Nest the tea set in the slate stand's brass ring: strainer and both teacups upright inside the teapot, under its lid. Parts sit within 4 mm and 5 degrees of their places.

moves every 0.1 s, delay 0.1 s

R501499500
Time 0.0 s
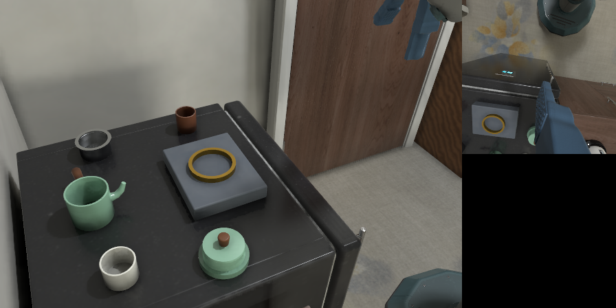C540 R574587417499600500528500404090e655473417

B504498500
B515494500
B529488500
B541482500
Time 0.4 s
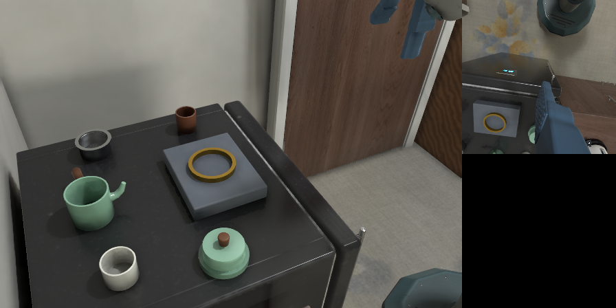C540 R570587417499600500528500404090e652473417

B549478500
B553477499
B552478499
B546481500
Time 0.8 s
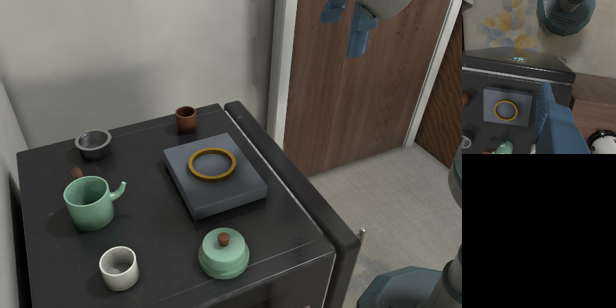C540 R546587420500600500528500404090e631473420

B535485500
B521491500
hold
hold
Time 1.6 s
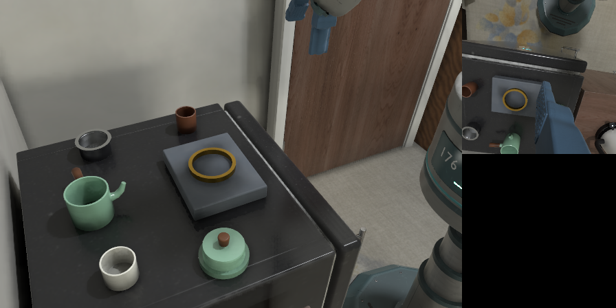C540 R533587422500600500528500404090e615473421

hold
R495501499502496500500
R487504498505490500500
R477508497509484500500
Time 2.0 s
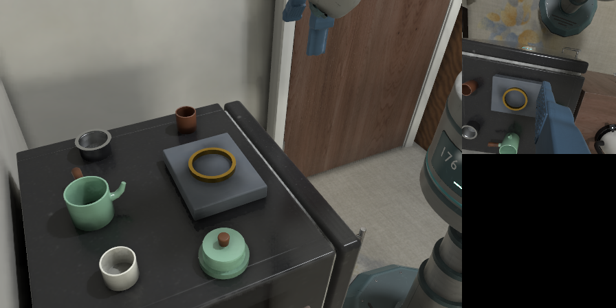C540 R532588422500600502532502405090e614473421

R471510496512480501500
R466512495513477501500
R464512495514475501500
R463512495515474501500
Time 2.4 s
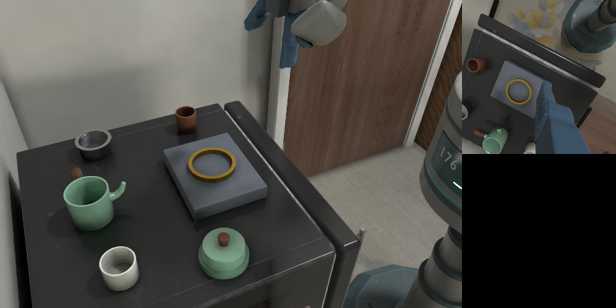C540 R518593420497598518559517421090e603477417

R462512495515474501500
R462512495514474501500
R461512495514474501500
R461512495515474502500
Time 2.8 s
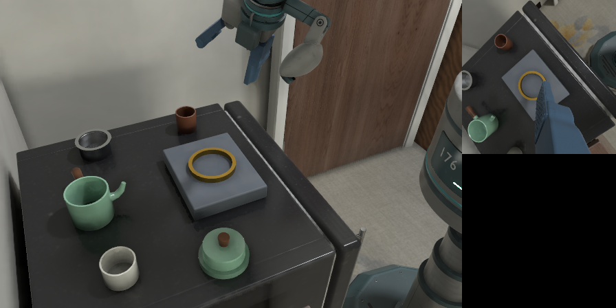C540 R502599418486592536583530454090e590484411

R461512493515474502500
R461511493514474501500
R461511494514474501500
R461511494515473501500
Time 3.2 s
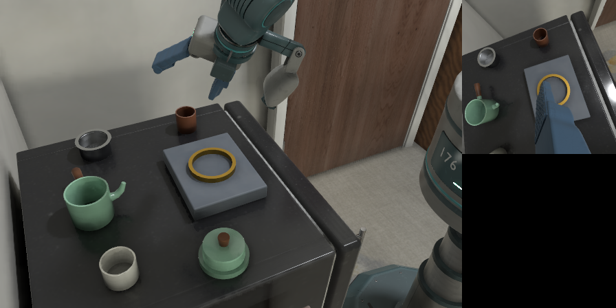C540 R485604415470583546593536495090e580493405

R461512493515473501500
R461512493514474501500
R461511493514474502500
R461511493514473502500
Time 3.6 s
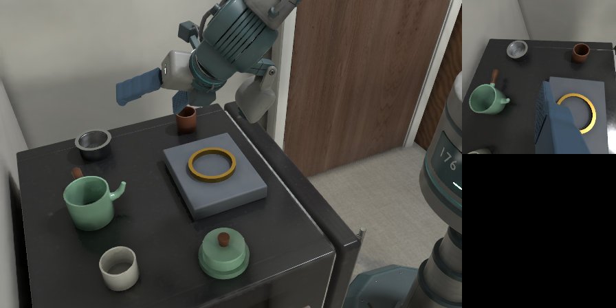C540 R468610413452573548587533538090e572501401

R461511492514473501500
R461512492514474501500
R462513491514474501500
R463515491514473501500
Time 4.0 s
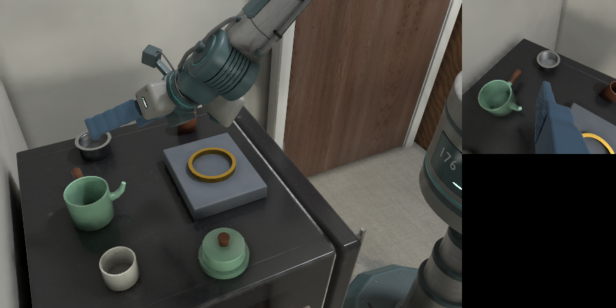C540 R451616409434563541565521573090e564510401

R464516492514473501500
R467518493514474501500
R472521493512476501500
R481523495509482501500
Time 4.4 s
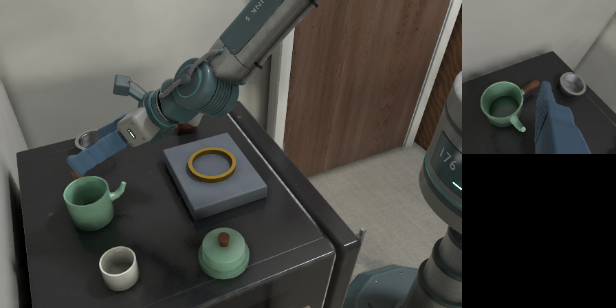C540 R435623405421556526533503594090e557521403

R489523498506488501500
R495520499503494501500
R499515500
R501508501500499501500
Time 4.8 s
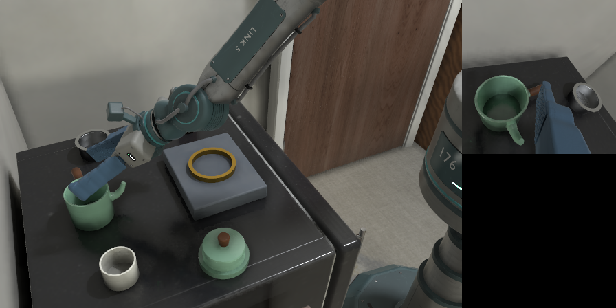C540 R430634404418554518518495598090e551532405

R502501501
hold
hold
hold
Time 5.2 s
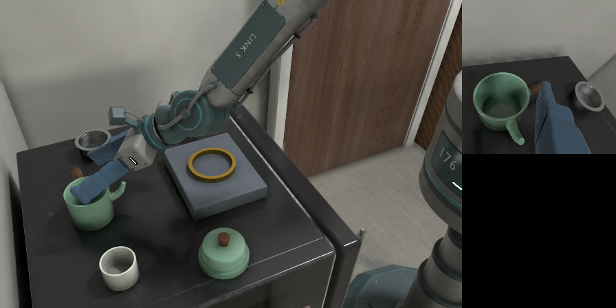C540 R431635404417553517518495598090e551532405

hold
R502498500
hold
hold
R502498500
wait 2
R500506500
R499514500
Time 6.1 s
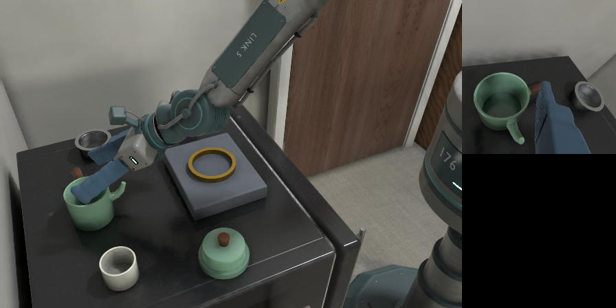C540 R431634404417553517518495598090e551532405

R499519500
R500517499
R501514498
R501510497
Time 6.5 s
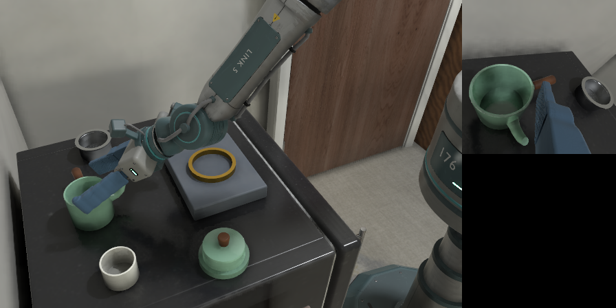C540 R430642404417554518518495598090e549539404

R501504498
hold
hold
R502499500500500500460
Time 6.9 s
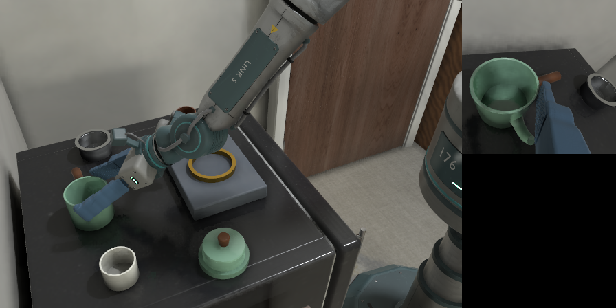C540 R430645403417553518518495598090e548540404

R501499500500500500460
R501499500500500500460
R501499500500500500460
R502499500500500500490
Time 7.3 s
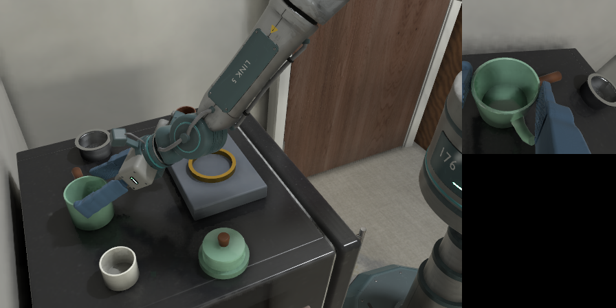C540 R430645403417553518518495598079e548540404

R502499500500500500490
R502497500500500500490
R504490501
R508481503
R521474509499501500500
R535475516499503500500
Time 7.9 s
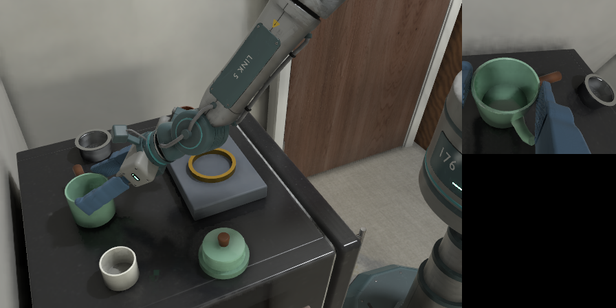C540 R431642404417554518518495598079e549537404

R545478520500504501500
R550483522
R552486523500503500500
R552487523500504500500
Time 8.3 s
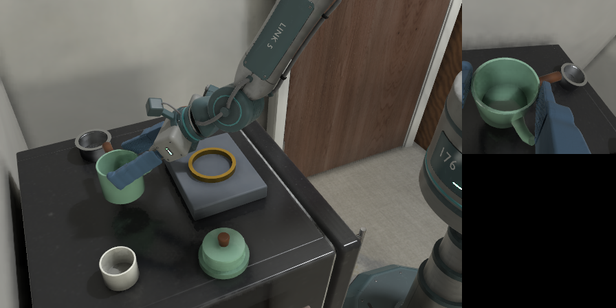C540 R448633411418553520521496598079e556520407

R552486523500504500500
R552487523500504500500
R551488523500504500500
R548490521501504500500
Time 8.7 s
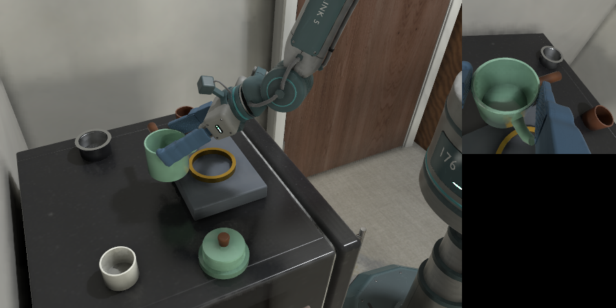C540 R470628421419553524526496597079e564508411

R542495518
R534501514500503500500
R521508509500502500500
R509511504
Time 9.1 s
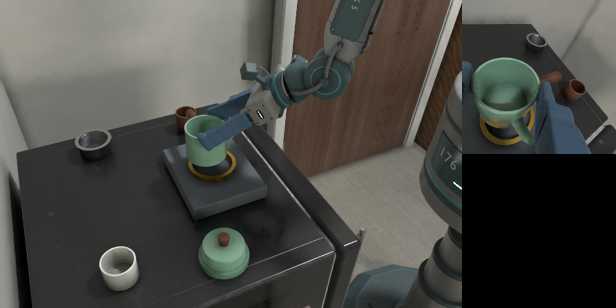C540 R488626429420553527530496595079e569501414

R503508501
hold
hold
hold
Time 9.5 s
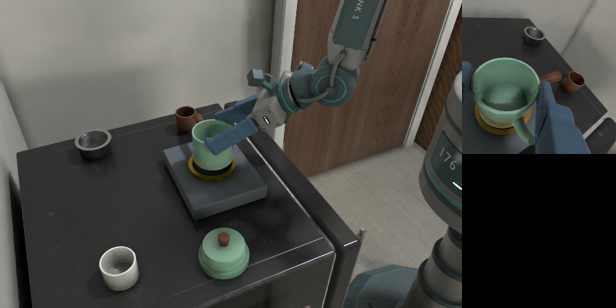C540 R490630430420554528530495595079e567504414

hold
R500500500
R500502500
R500502500
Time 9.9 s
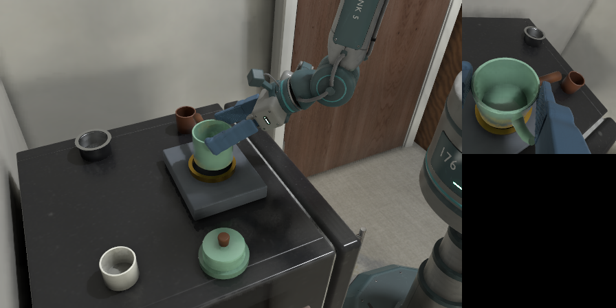C540 R490630430420554528530495595079e567504414

R501502500
R501502500
R501502500
R501501500
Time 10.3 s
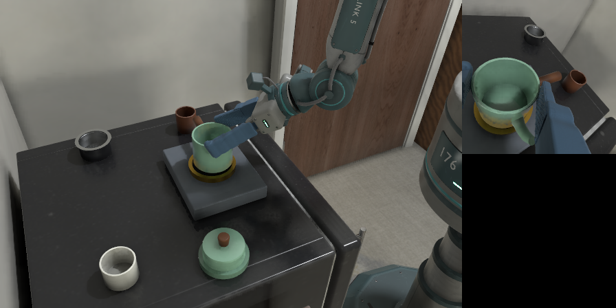C540 R489632430420554528530495595079e566505414

R501501500
R501501499
R501502499
R502502500
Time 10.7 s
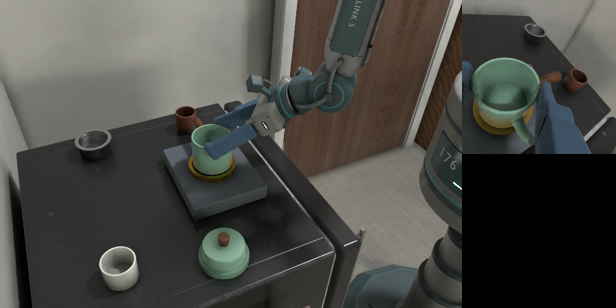C540 R489633430420553528530495595079e565507414

R502503500
R502503500
R501502499
R501501499
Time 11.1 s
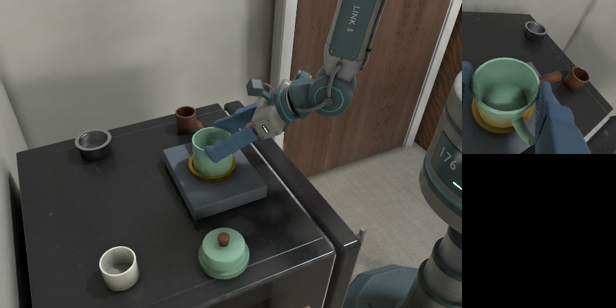C540 R489635430420554528530495595079e564508414

R501501500
hold
hold
hold
R501498499500500500511
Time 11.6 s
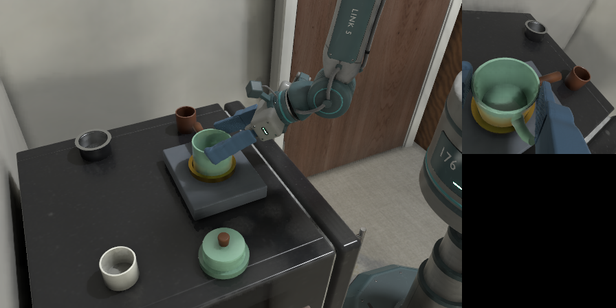C540 R489636430420554528530495595079e563509414

hold
hold
R502499500
hold
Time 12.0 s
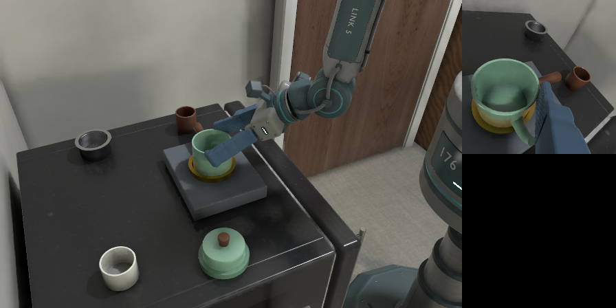C540 R489636430420554528530495595090e563509414

hold
hold
R502489501
R500480503
R491473506
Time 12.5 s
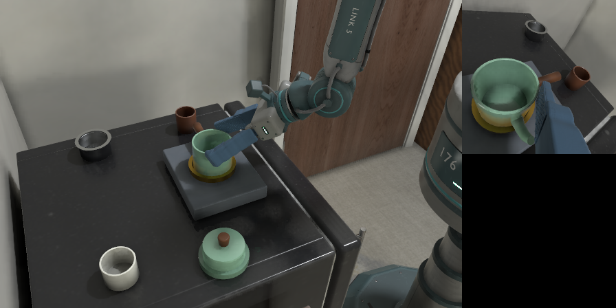C540 R489634430420554528530495595090e565506415

R479475508
R464487512500501499500
R452501515501501498500
R447509517501501498500
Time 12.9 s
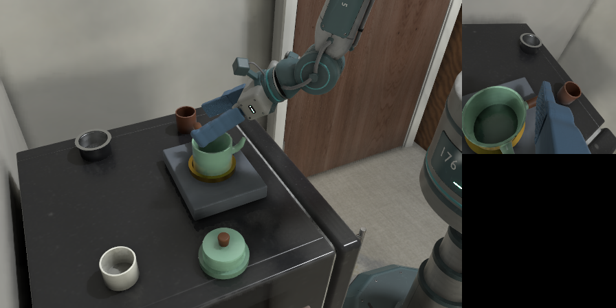C540 R481626434421554528531495595090e567503417

R447510517501501498500
R449510517501501498500
R449510517
R448510516500500498500
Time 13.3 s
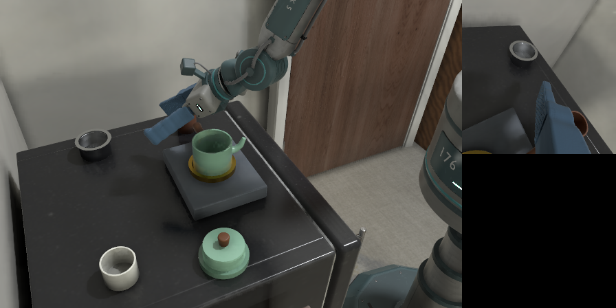C540 R458631441423556531532492594090e559514422

R448510517501501498500
R449510516
R453510514501500499500
R459509513500500499500
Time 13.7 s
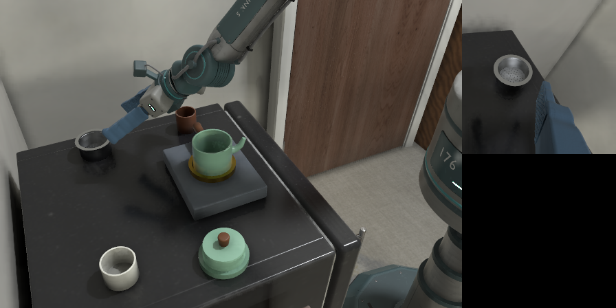C540 R433637450426559532533490594090e549534426

R467509510500500499500
R478509506
R488508503
R496505501
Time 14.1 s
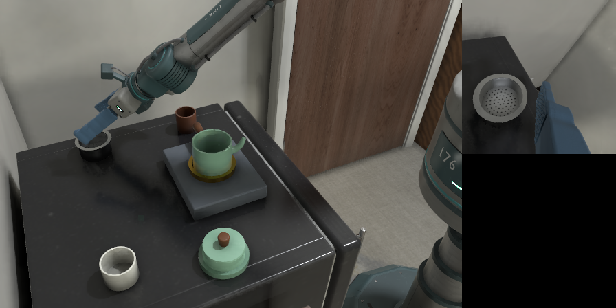C540 R420641454427560532533490594090e545547428

hold
hold
hold
hold
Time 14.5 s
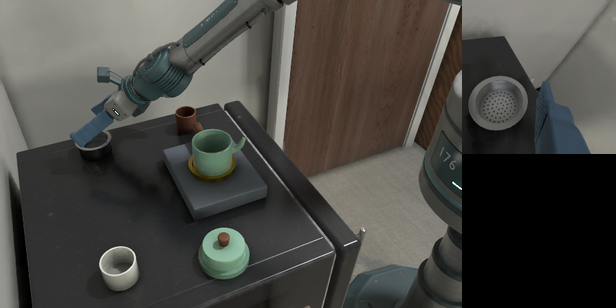C540 R419642454427560532533490594090e545548428

hold
hold
R503498499
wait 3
R503507499
R502516499
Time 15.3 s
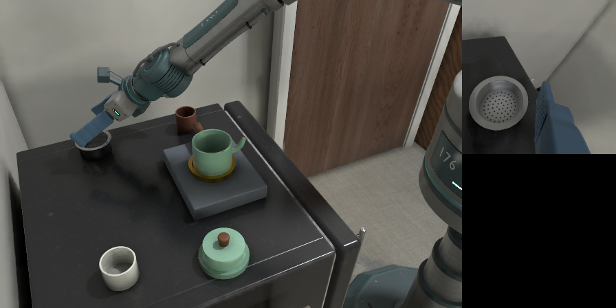C540 R419643454426560532533490594090e545549428

R502518498
R501512497
R502505497
hold
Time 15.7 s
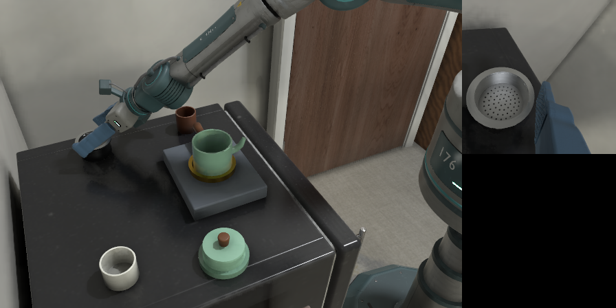C540 R418649453427560532533490594090e544554428

hold
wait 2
R502498499501500500460
R503498499501500500460
R503498499500500500460
